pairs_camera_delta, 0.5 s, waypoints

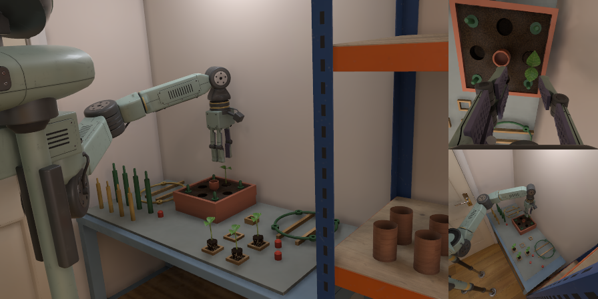R -3 15 1376, 7 96 25, 60 -25 76, 42. Base. Camera 543, -7 -96 -25

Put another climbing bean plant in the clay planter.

position x=-11 y=+27 z=-88 rotation rx=-2.7 ry=-30.9 rz=-8.2 | base forward=+0 left=+0 turn_left=+0.0
